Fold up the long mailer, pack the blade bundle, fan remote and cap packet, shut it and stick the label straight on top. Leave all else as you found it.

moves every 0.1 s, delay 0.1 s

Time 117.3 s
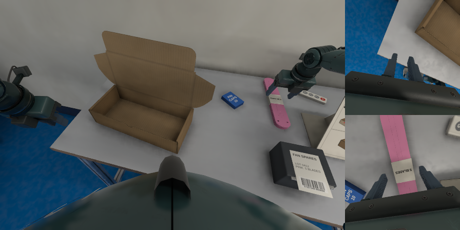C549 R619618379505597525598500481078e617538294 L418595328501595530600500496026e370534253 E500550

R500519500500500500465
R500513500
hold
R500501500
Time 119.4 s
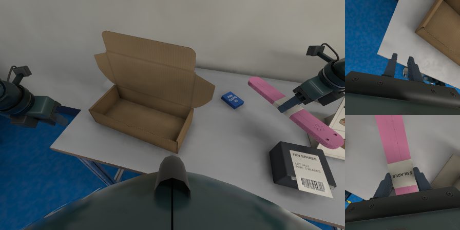C549 R591588333487597523586500552052e637532257 L418595328501595530600500496026e370534253 E500550

R464483456500477500500
R459485459499478500500
R455487464499479500500
R450490471499480500500e495485520
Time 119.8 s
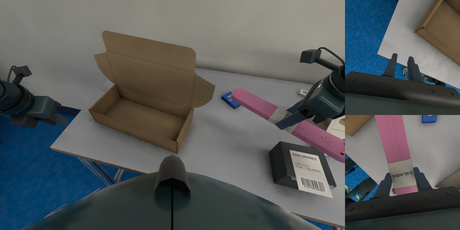C549 R575581317481597517566500575052e637532254 L418595328501595530600500496026e370534253 E500550

R446494478500482500500
R444497488500485500500
R442501495499487501500
R442505504499490501500e469475559
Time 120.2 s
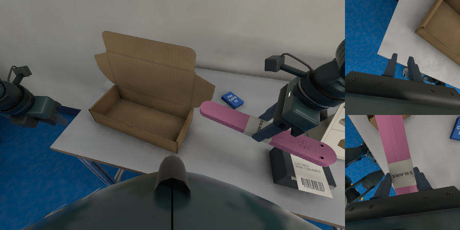C549 R552580311478597512547500588052e631523271 L418595328501595530600500496026e370534253 E500550

R443507511500492501500
R445509517500495501500
R447511521500497501500
R448513525
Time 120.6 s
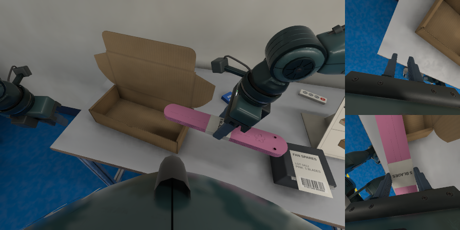C549 R530584317477597510540500592052e614517294 L418595328501595530600500496026e370534253 E500550

R448513528e451500540
R449513529e450504535
R450513529e449507530
R450514529e450509525
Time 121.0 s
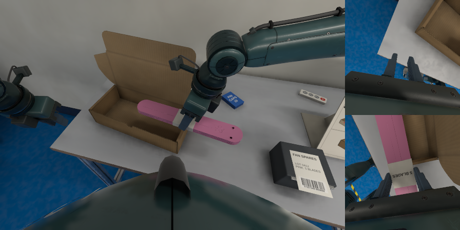C549 R509590329477597510539500592052e593518309 L418595328501595530600500496026e370534253 E500550

R450514529e449511521
R450514529e450513517
R450513530500500501500e448516514
R450514529e448519510
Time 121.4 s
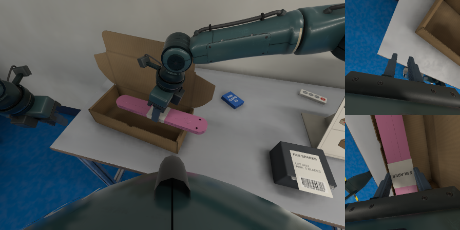C549 R489596340477597510539500592052e572524317 L418595328501595530600500496026e370534253 E500550

R453513527e450520506
R469508517501500501500e469513502
R487502507e488503500
hold
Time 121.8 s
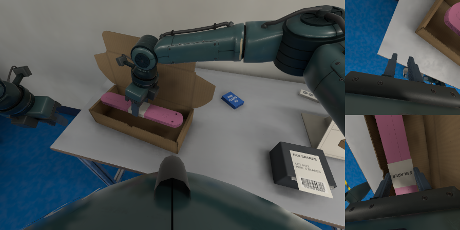C549 R477600348476597510539500592052e559529318 L418595328501595530600500496026e370534253 E500550

hold
R496508503
R494517504
R495528502
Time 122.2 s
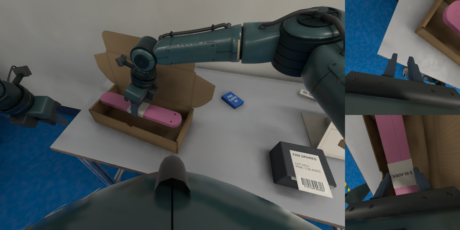C549 R475603348476597510539500592052e557531318 L418595328501595530600500496026e370534253 E500550

R497533501
R499536501
R500533501
R500527500e495514499
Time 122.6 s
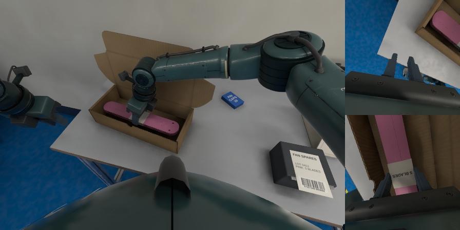C549 R475617349476597510539500592052e554540318 L418595328501595530600500496026e370534253 E500550

R500521500500500501517e497509499
R499511500
R500504500
hold
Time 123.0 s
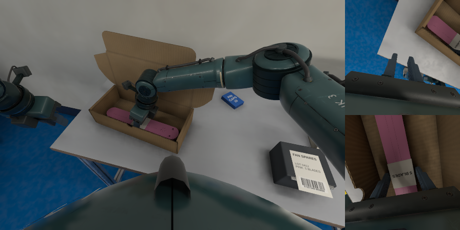C549 R475623349475596510539500592069e553542318 L418595328501595530600500496026e370534253 E500550

hold
hold
R500477500 L511493497500500500540
R502455499 L523486494500500500540
R510446495 L530482492500500500540
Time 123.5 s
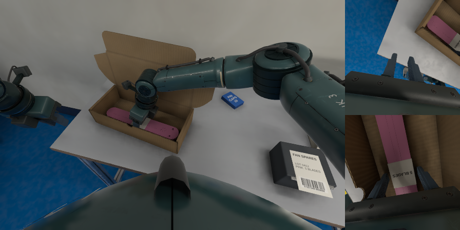C549 R475617349475596510539500592069e555538318 L421594327501595530600500496036e370532255 E500550

R521454489500500499500e526468500 L529483492500500500540
R533465482e538468497 L529482492500500500540
R543477477 L529482492500500500540
R549487474 L529483492500500500539
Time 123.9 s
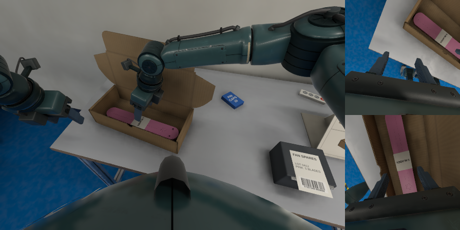C549 R485599344476596511539500592069e570525317 L433586324501595530600500496072e373528262 E500550

R550492474 L529483492
R551496473e550490484 L528483492
R551498473e550492480 L528483492
R551500473e550495476 L528483492e515480523
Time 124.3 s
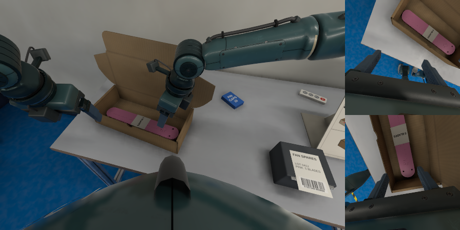C549 R505596333476596511539500592069e591521311 L445579320501595531600500496107e377522272 E500550

R551501473e549498473 L529482493e517478523
R551500473 L529482492e518478522
R551500473 L528483492499501500500e520481522
R551500473 L528483492e521480520
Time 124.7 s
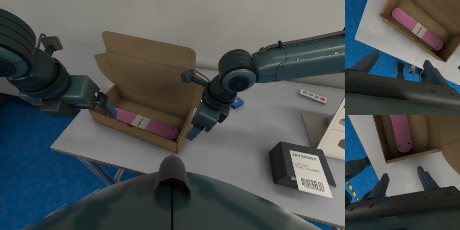C549 R526595321475596510539500592069e612521298 L456572317501595531600500496107e384513281 E500550

R547500475 L527484493e521480518
R530501484 L517490495
R511501494 L506496499
hold
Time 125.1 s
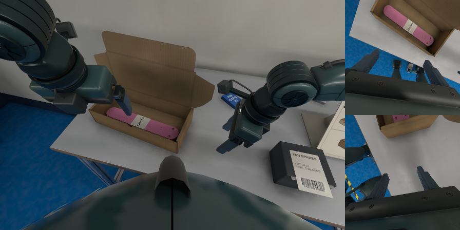C549 R541595313475596510539500592069e623523285 L465566315500595530600501496107e390508286 E500550

hold
R501500500
hold
L500500500 B500499499
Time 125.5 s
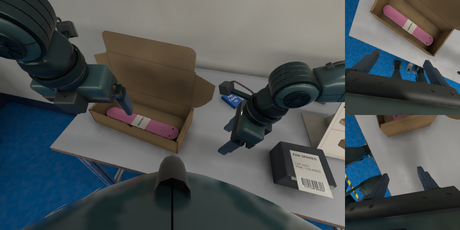C549 R541595313476597510539501592069e623523285 L465566315501595530600500496107e390508286 E500550

B501497495
B502493489
B503489482
B503485476
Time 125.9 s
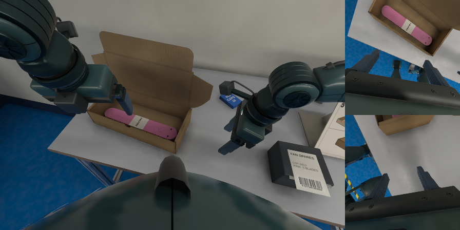C549 R541595313476597510539501592069e625523285 L465566315501595530600500496107e391508287 E500550

B504482471
B505478466
B505475460
B506472455
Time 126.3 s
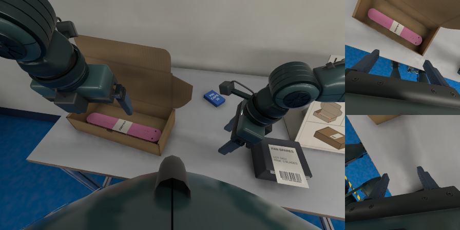C549 R541595313476597510539501592069e626523284 L465566315501595530600500496107e393508288 E500550

B506470451
B507467447
B507464444
B507462441
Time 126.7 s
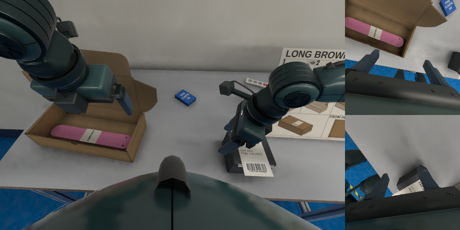C549 R541595313476597510539501592069e627523283 L465566315501595530600500496107e393508289 E500550

B507461439
B508460436
B508460435
B508459434
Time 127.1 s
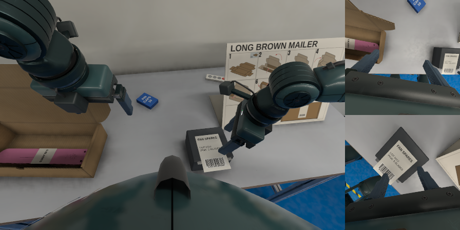C549 R541595313476597510539501592069e627523283 L465566315501595530600500496107e394508289 E500550

B508459435
B508459435
B507460436
B507461438
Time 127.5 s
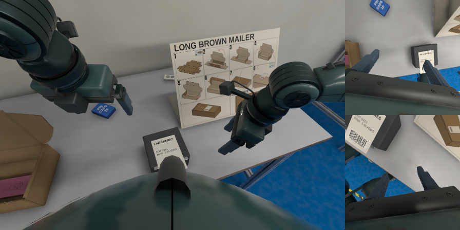C549 R541595313476597510539501592069e627523283 L465566315501595530600500496107e393508289 E500550

B507462440
B507464443
B507466446
B507468450
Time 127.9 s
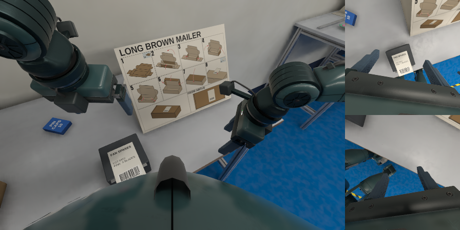C549 R541595313476597510539501592069e626523283 L465566315501595530600501496107e393508288 E500550

B506471454
B505474458
B505478463
B505481469
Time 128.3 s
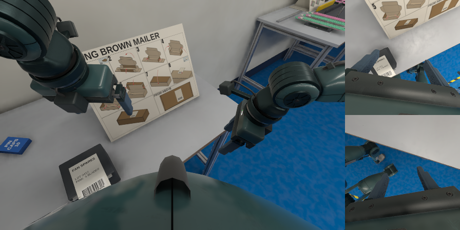C549 R541595313476597510539501592069e625523284 L465566315501595530600501496107e392508288 E500550

B504484475
B503487481
B502492487
B501496493
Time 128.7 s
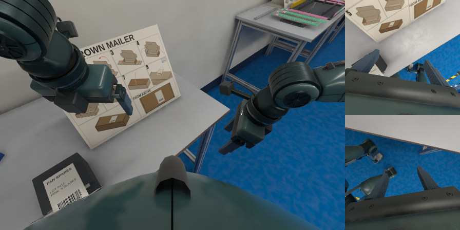C549 R541595313476597510539501592069e624523285 L465566315501595530600501496107e390508286 E500550

hold
hold
hold
hold
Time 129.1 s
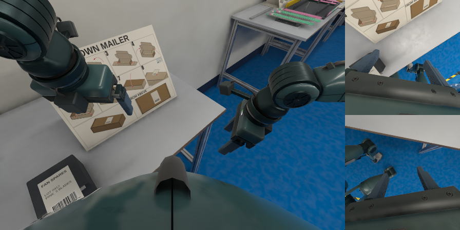C549 R541595313476597510539501592069e623523285 L465566315501595530600500496107e390508286 E500550

L479505505501503500500
L458509509503506499500
L446512510503507499500
L447511510504507499500
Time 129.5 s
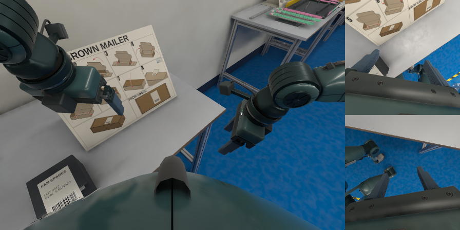C549 R541595313476597510539501592069e624523285 L454569317504595532600499490107e378518273 E500550

L448511511504506500500
L447511511503506500500
L447512511503507500500
L447511512504507500500
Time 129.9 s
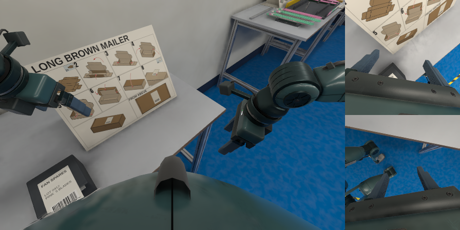C549 R541595313476597510539501592069e624523285 L432573322508593535598499481107e370532251 E500550

L447512512504507500500
L448512513503507500500
L449513515503507500500
L451514519503506500500e502509488
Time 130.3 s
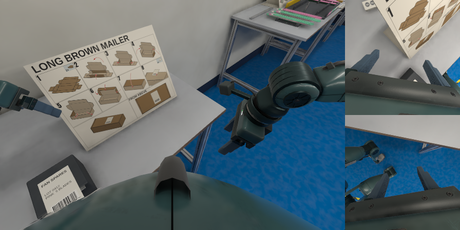C549 R541595313476597510539501592069e623523285 L411578327513591538596499471107e369538238 E500550

L453516523504506500500
L456517527504506500500
L462520532503506500500
L469521538502505500500
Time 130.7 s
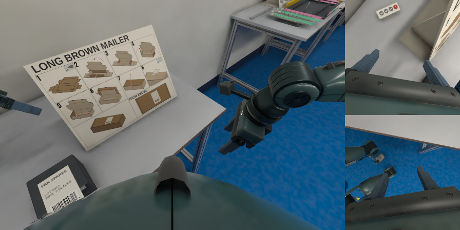C549 R541595313476597510539501592069e623523285 L392585337517589541593499462107e369538241 E500550

L479523544502504500500
L490523548502503500500
L501523550
L509522551e516491557
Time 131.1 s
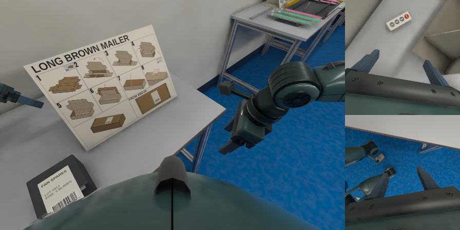C549 R541595313476597510539501592069e623523285 L384595355521588542590500457107e371533260 E500550

L513522551e521494557
L514521551
L514522551
L514520548
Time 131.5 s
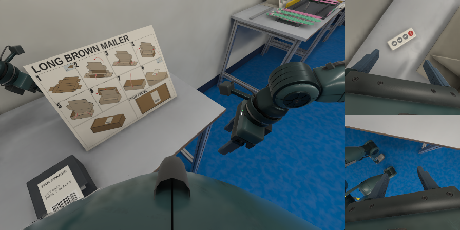C549 R541595313476597510539501592069e623523285 L388604375520588542590500457107e381534283 E500550

L511514531
hold
hold
hold
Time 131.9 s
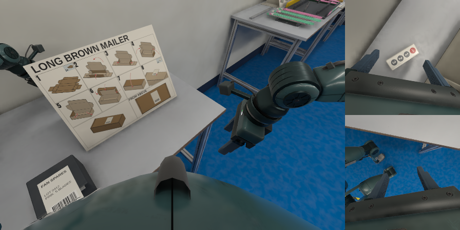C549 R541595313476597510539501592069e623523285 L391608386520588542590500457107e387537291 E500550

hold
hold
hold
L501499500
hold
